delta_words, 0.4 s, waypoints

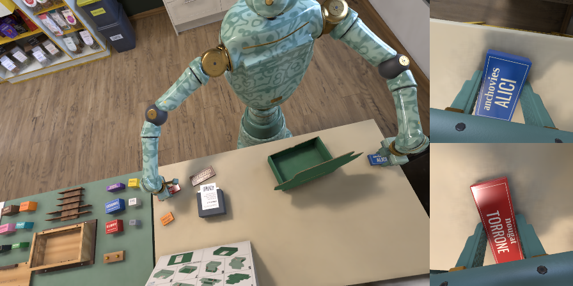R -437 1047 211, 0 100 1, 44 1 -90, 39. L 577 1047 325, 0 100 1, 6 1 -100, 50. Base. Camera 1061, -17 90 40, 98 19 0

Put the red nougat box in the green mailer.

R right 17 up 29 away 8 cw 3 close 2 L left 9 up 31 away 4 cw 4 close 4 B500500500
